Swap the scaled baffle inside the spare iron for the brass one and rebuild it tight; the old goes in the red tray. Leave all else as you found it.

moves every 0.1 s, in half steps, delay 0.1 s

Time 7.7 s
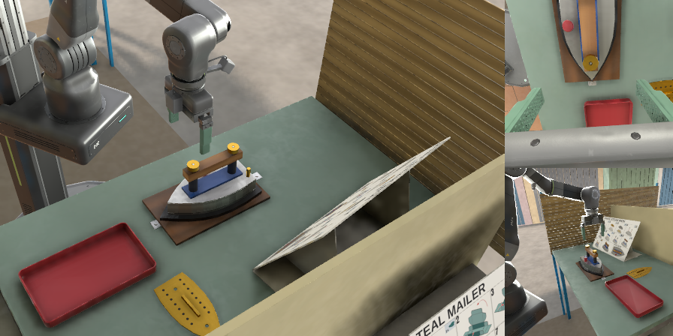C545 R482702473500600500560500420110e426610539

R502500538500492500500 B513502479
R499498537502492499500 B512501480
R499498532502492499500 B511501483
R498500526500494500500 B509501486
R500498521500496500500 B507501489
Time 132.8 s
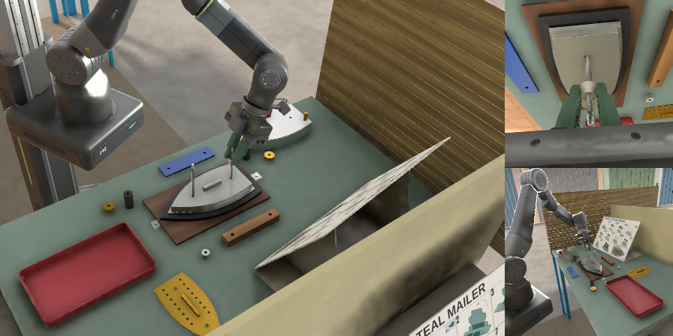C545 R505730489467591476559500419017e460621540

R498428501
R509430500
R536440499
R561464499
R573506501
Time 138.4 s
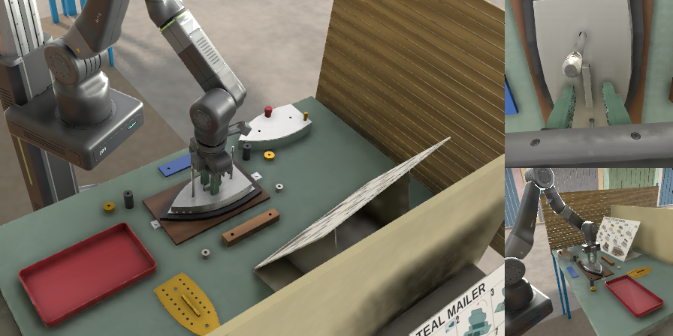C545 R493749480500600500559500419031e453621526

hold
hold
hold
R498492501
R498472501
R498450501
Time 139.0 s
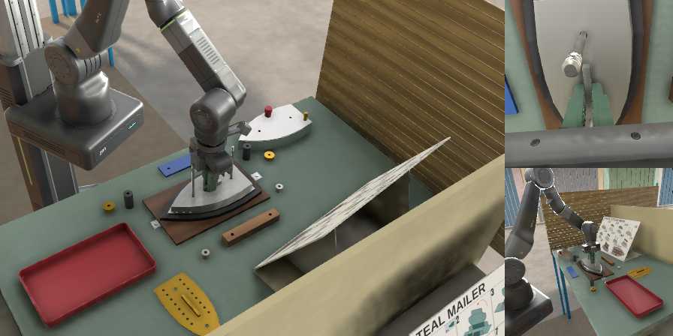C545 R493748480500600500559501419008e451620527

R498436501
R498430501
R500430500
R499432503
R499432503
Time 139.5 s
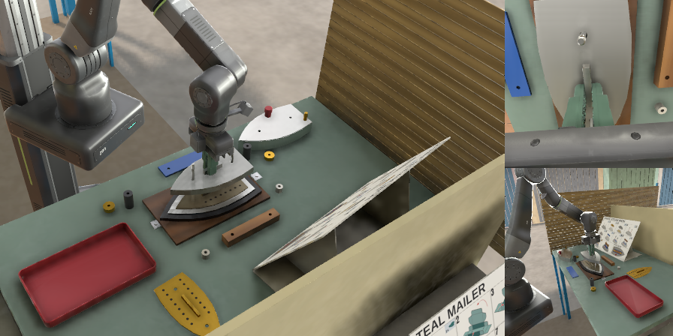C545 R493731480500600500559500419008e442614533

R498432501
R500432500
R510436506
R537444523
R566460537
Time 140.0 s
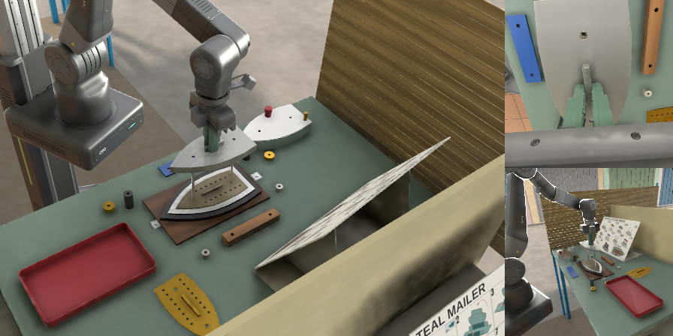C545 R495713481500600500559500419008e437610538

R585478548
R593492550
R594496552
R594500552
R593508550
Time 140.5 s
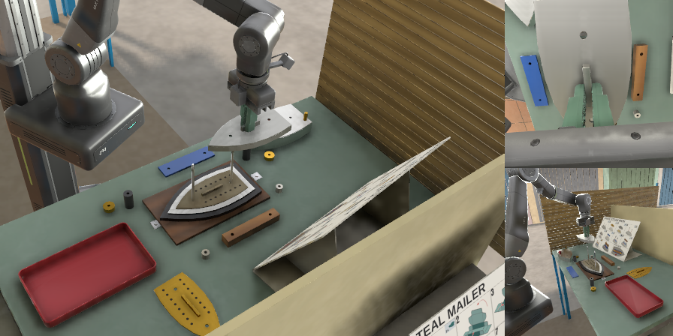C545 R519709494499600500559501419008e449615540

R590520549
R585536548
R576552543
R565568536
R557580530
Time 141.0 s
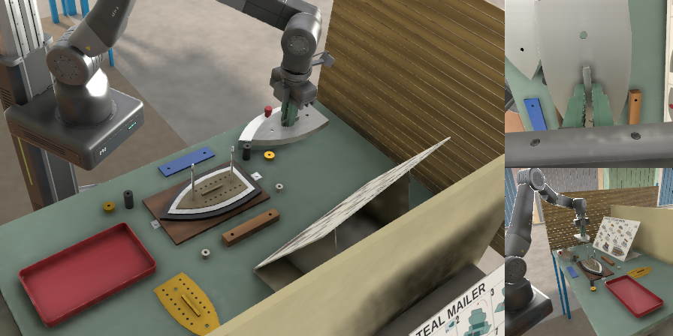C545 R542719507499600500559501419008e466625543

R551588527
R545592524
R536594521
R526586515
R510566506
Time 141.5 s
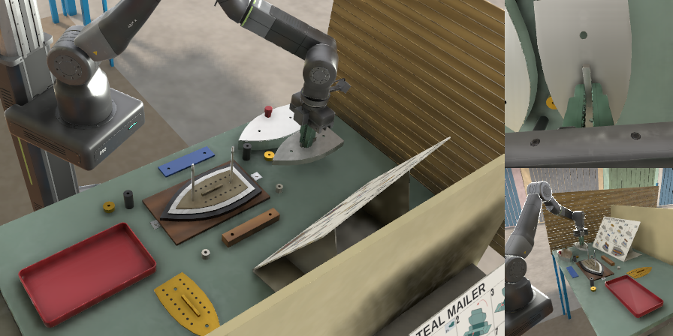C545 R554744514499600500559501419008e482639544

R500546500
R496530500
R497516499499502498500
R497506499
hold
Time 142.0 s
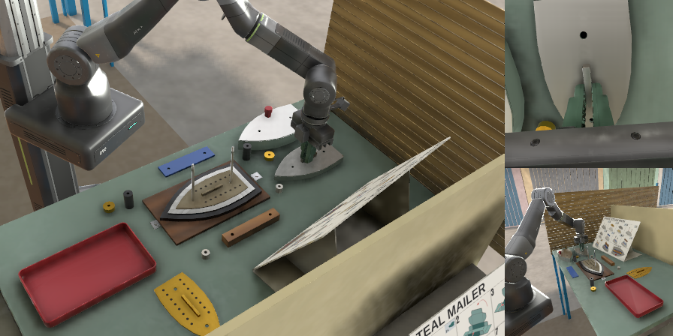C545 R555754514500600500558500419008e485642543

hold
R497500499500500500517
hold
hold
hold
hold
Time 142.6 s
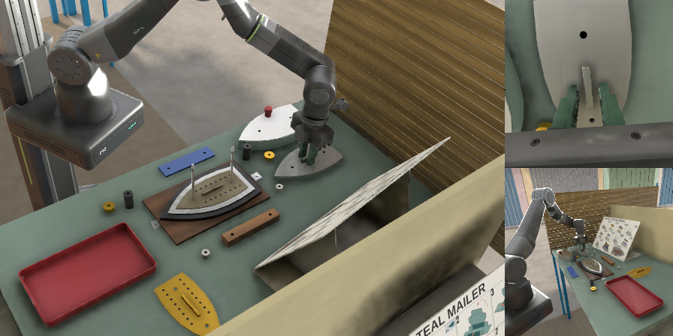C545 R555755514500600500558500419025e485642543

hold
R498488501
R498466501
R488440495
R465422482
R443418470
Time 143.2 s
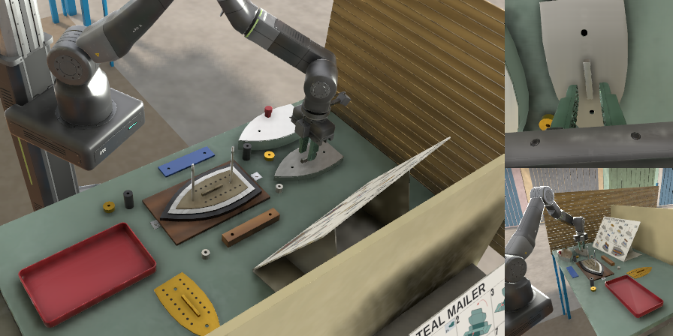C545 R554746513500600500558500419025e479636543

R427424462
R419432460
R415436457500498500500
R415438455
R415440455
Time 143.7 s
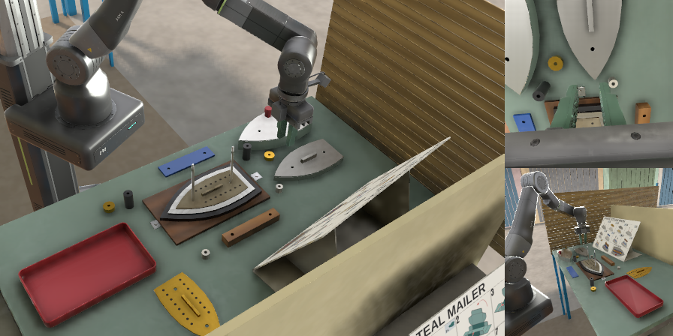C545 R534727503501600500559500419025e460621540

R412446454
R409452454
R405462451
R403478450
R405496451
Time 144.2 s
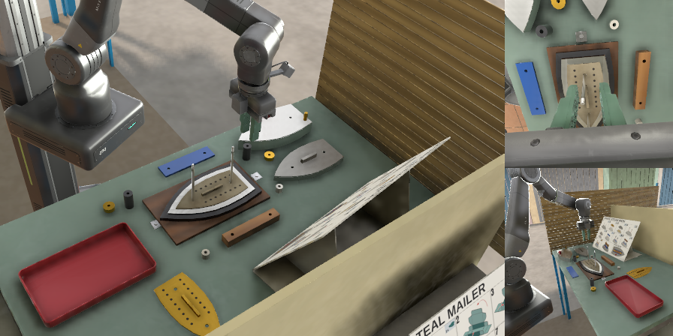C545 R510714489501600500559500419025e442612538

R412520454
R431542465
R463562481
R489574497
R499578503
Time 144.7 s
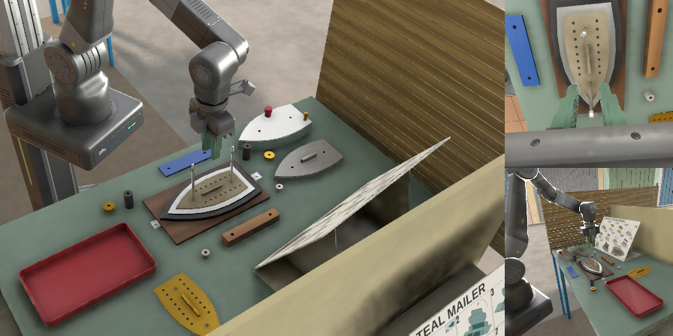C545 R493725480500600500559500419025e441613533

R501576502
R498576501
R498572501
R498566501
R498554501
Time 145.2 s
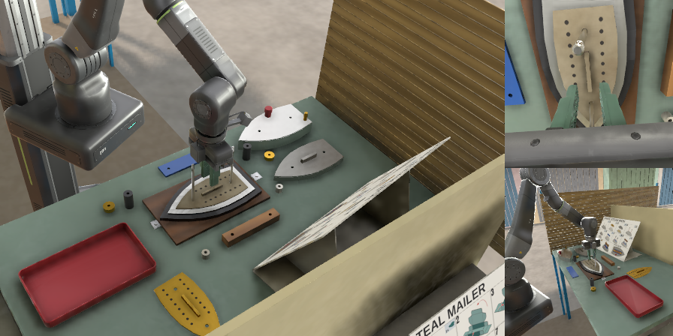C545 R493745480500600500559500419025e452620526

R499536503
R499518503
hold
hold
R498498501
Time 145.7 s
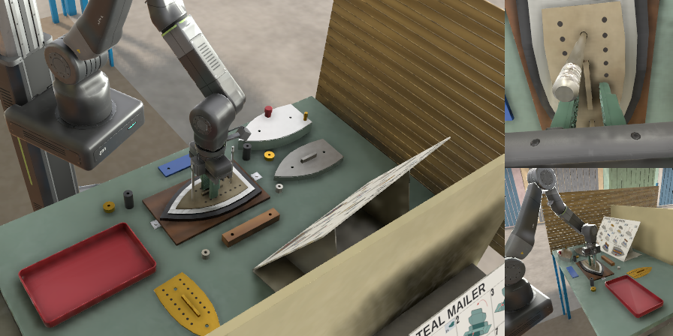C545 R493752480500600500559500419025e455622525

hold
R498498501500500500476
hold
hold
hold
hold
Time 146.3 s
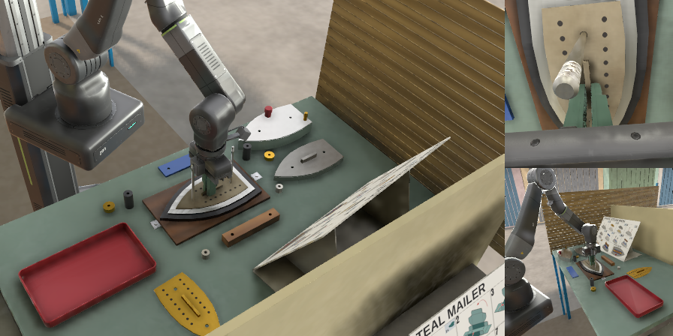C545 R493752480500600500559500419006e455622525

hold
R498490501
R498472501
R498450501
R498436501
R498432501
R501432502
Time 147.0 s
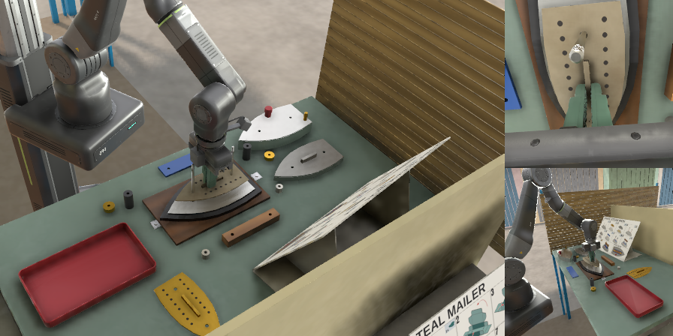C545 R493742480500600500559500419006e447617529

R501432502
R498432501
R498432501
R498432501
R490436494
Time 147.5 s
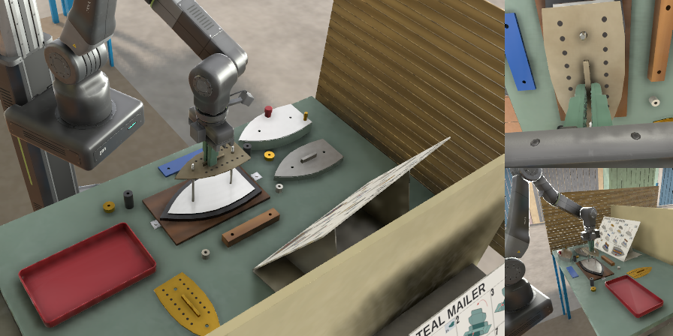C545 R493724480500600500559500419006e439612535

R467444472
R444458451
R429478436
R425492432
R422498431
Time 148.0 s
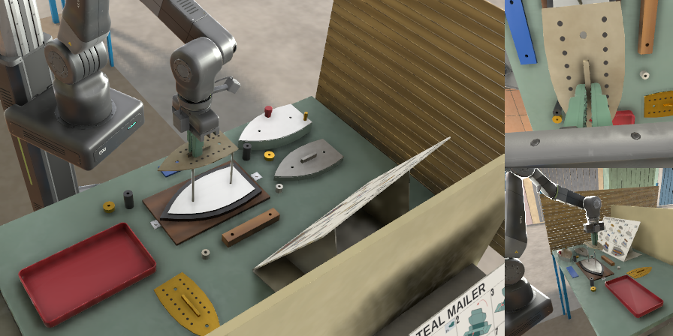C545 R481713469500600500559500419006e431610532

R422504431
R422512431
R425522432
R426532435
R427542437
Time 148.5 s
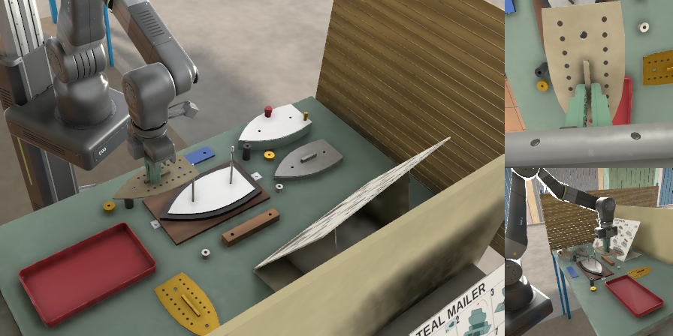C545 R461717449500600500559500419006e428613521

R431550439
R435554442
R436556444498498501500
R436556444
R439558446
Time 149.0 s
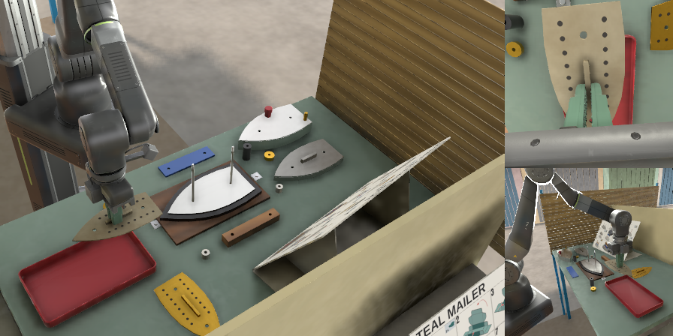C545 R443732432500600500560500420006e427620504

R449556455
R466546471
R481532485
R494514497
R498502501
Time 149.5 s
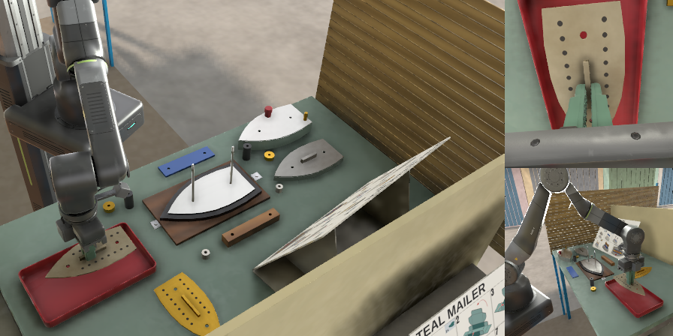C545 R433744423500600500560500420006e425627494

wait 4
R500496504
hold
hold
hold
R496516500
R495536498
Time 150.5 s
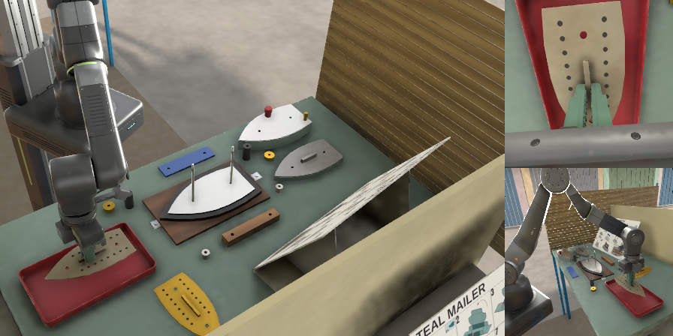C545 R433746423500600500560500420006e426627494

R495546498
R496544500
R496534502
R498522501
hold
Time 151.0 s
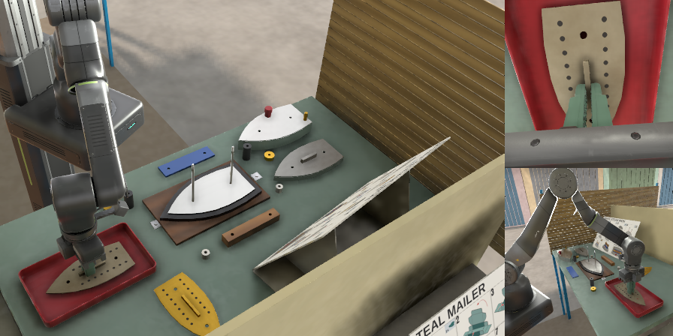C545 R432757422500600500560500420006e427632488

R499500503
hold
hold
R499498503500500500519
hold
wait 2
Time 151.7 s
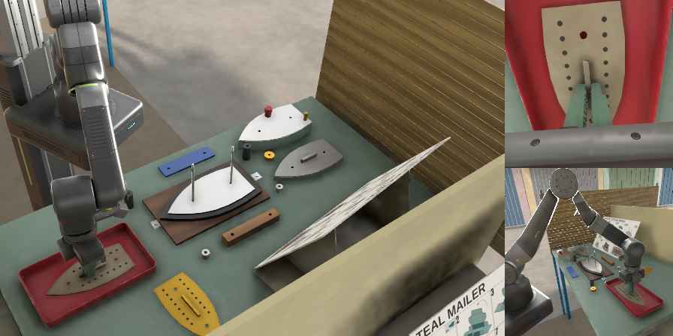C545 R432757422500600500560500420022e427632488

hold
hold
R501494502
R501468502
R505442502500504500500
R533438494499528498500
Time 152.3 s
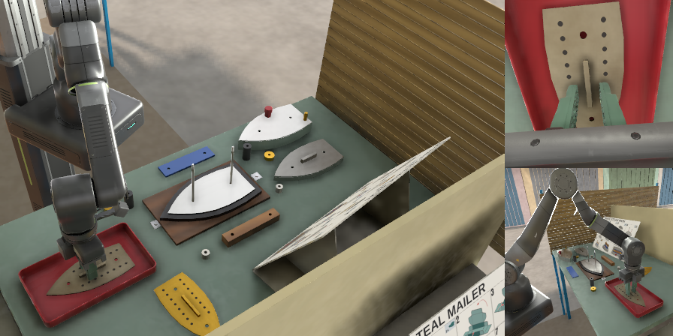C545 R432753422500600500559500419025e426630491

R564452484500554500500
R585474477500564500500
R593490475500566500500
R595496474500568500500
R595498474500568500500
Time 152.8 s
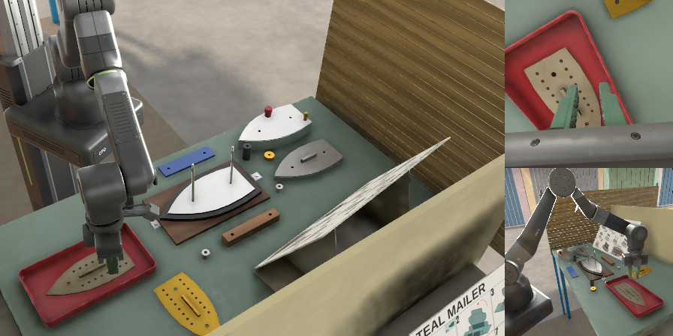C545 R452744417500600500512500401025e436633491

R596500476499566498500
R595502474499566498500
R591506476499568498500
R585512477500568500500
R562518485500566500500
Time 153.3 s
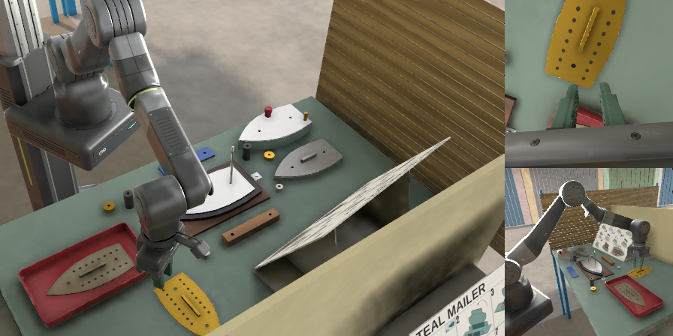C545 R477745410500600500451500413025e450645486

R535522493499562498500
R513514500499538498500
R503502501499514498500
hold
hold
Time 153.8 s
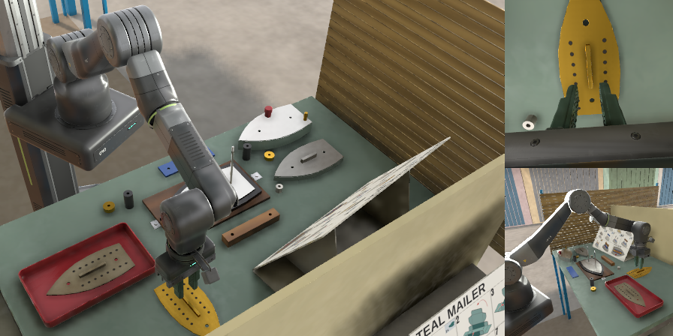C545 R484749408500600500424500436025e452649485

R504516495
R508534489
R508542489
R503534494
R500518500500502500500
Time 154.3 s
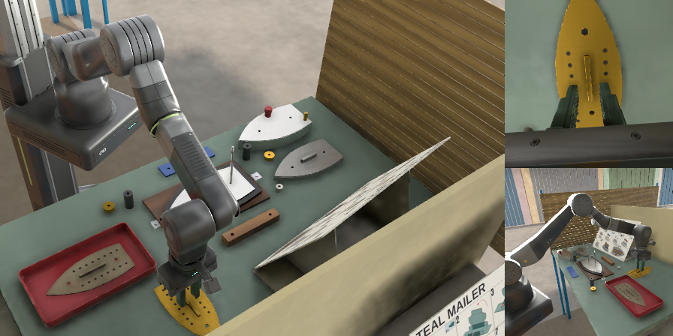C545 R486756405500600500424500435025e455655481

R499504503
hold
hold
R499498503498500501476
hold
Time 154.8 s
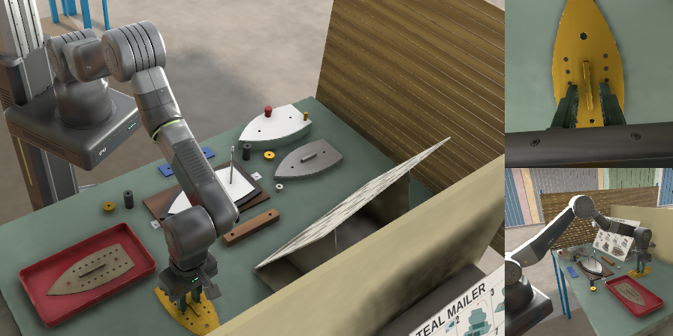C545 R486758405500600500423500436025e455655481

hold
hold
hold
hold
R498490501
R498474501
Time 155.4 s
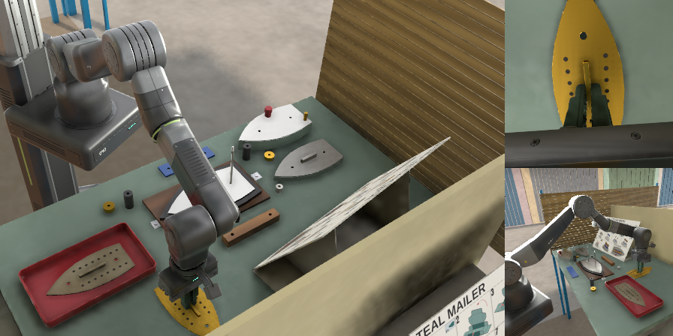C545 R486758405500600500423499436006e455655481

R502450512500510500500
R504426532500530500500
R506418554500544500500
R508418566500548500500
R510424574500548500500
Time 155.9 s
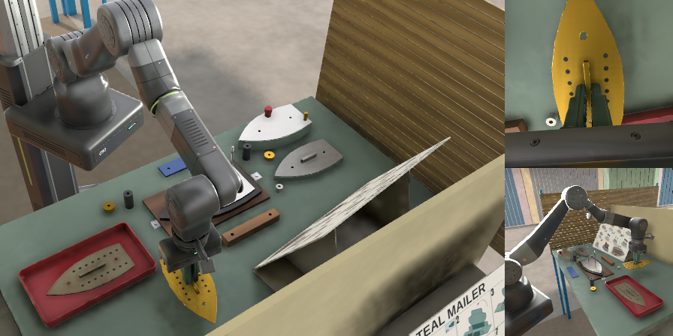C545 R487740415500600499408499460006e452641491

R511426576500548500500
R512428577502548499500
R510428578502548499500
R512434582500548500500
R512440586500548500500
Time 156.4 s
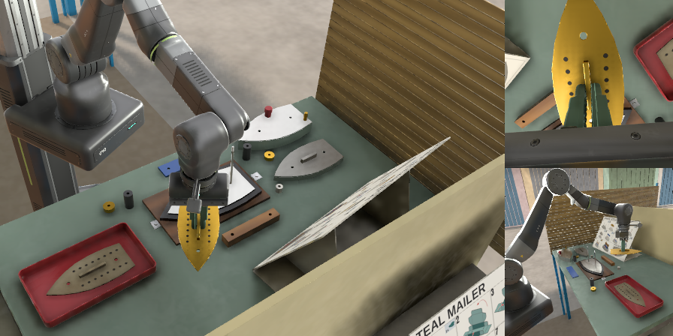C545 R490722435500600500400500505006e447625509

R514450593500548500500
R514462597500548500500
R514474602502548499500
R514486602502548499500
R514494602500548500500
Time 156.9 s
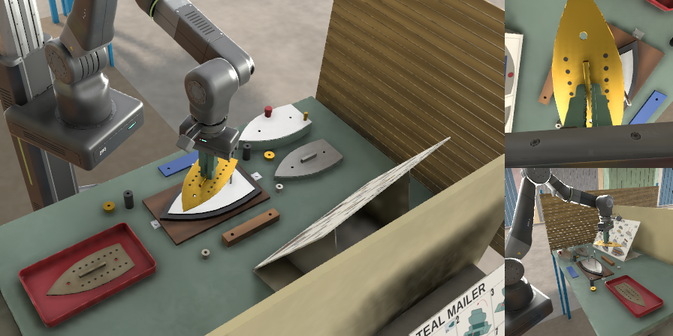C545 R493713461500600500412500548006e441615527

R515502603500548500500
R514512593502548499500
R509526572502548499500
R506528545500538500500
R501518520500518500500
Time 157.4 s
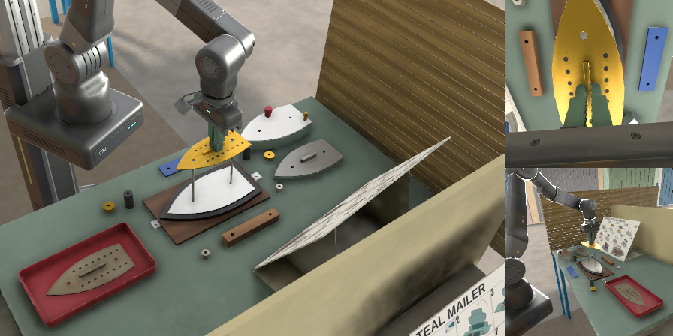C545 R496718482500600500440500580006e439611536

R498508505
hold
hold
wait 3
R497498499
hold
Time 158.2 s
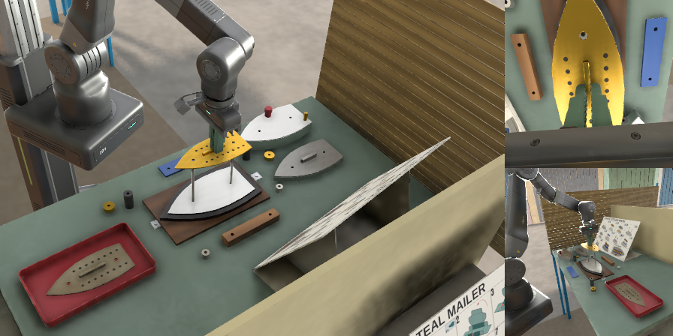C545 R496719483500600500441500581006e439612536

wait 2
R498500501
R498504501
R499508503
R499508503
R498508501
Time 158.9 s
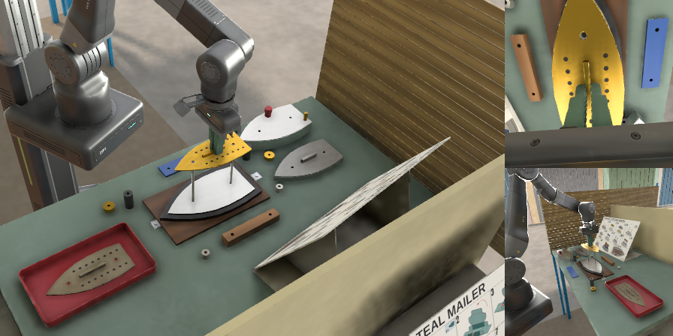C545 R497721483500600500441500581006e440612536

R498508501
R498510501
R498510501
R496508502
R497508504
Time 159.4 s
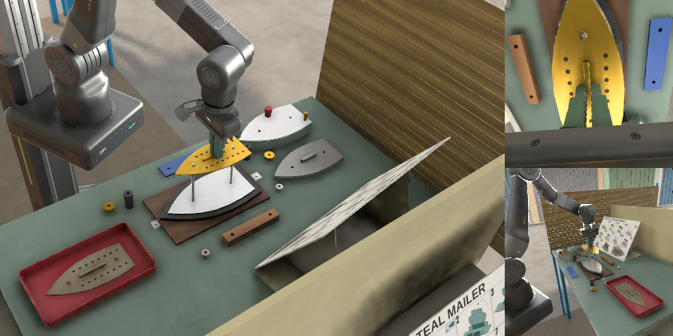C545 R497724482500600500441500581006e441613535

R499508503
R498506501
hold
hold
R498516501
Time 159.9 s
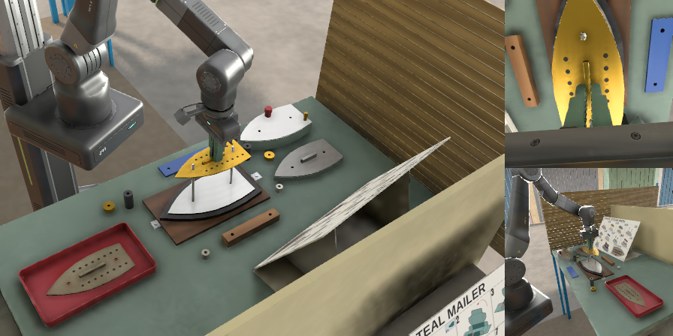C545 R496726483500600500441500581006e442613534

R498538501
R498554501
R499558503
R499562503
R498560501
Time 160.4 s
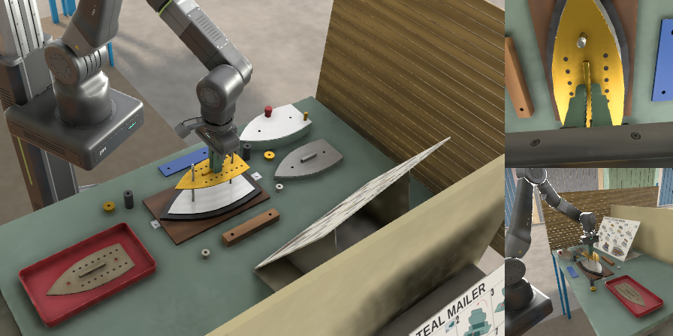C545 R497739483500600500441500581006e450618530

R498554501
R496546502
R496532502
R498518501
R498508501
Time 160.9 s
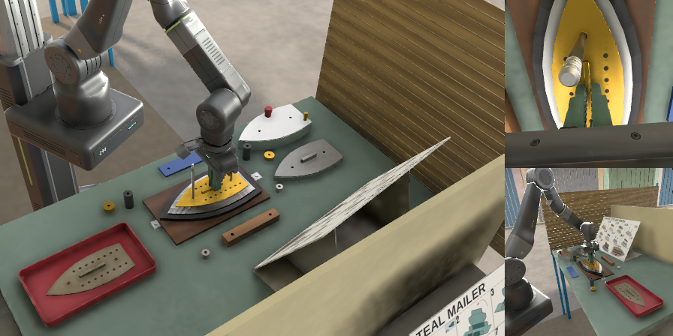C545 R496752483500600500441500581006e456622526

hold
hold
hold
R499498503500500500519
hold
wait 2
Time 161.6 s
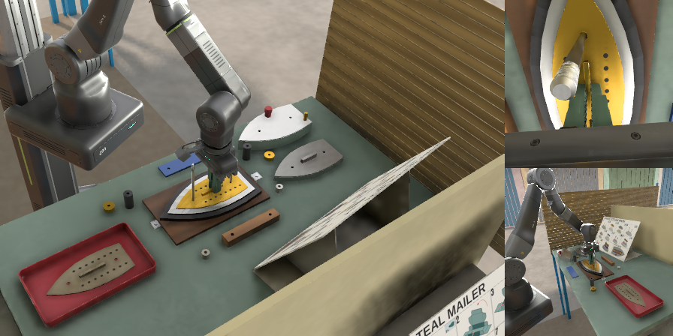C545 R496752483500600500441500581016e456622526

hold
hold
R500490500
R498472501
R498448501
R498428501
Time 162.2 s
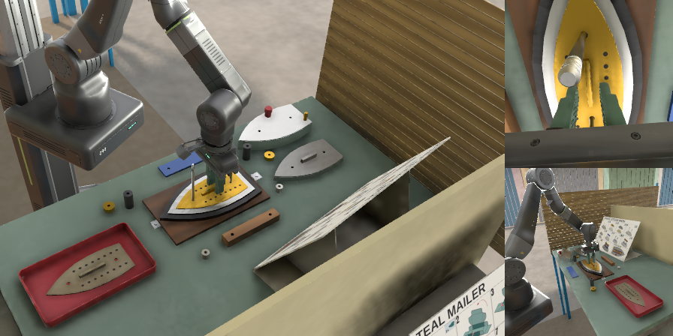C545 R496748483500600500441500581025e453620528

R500414500
R500410500
R498410501
R498408501
R508420507500482500500
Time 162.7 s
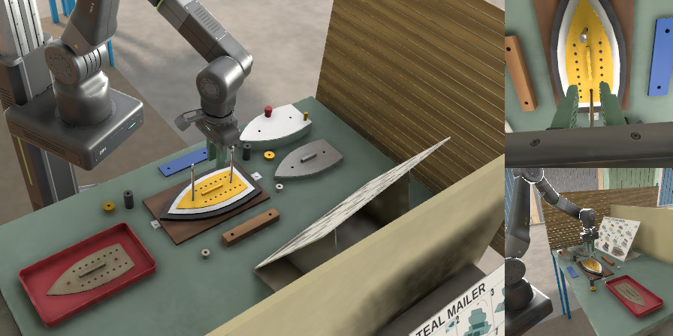C545 R496725483500600500441500581025e441612535

R527440517500452500500
R548464526500432500500
R558482532500426500500
R561496533501424502500
R564502534500424500500
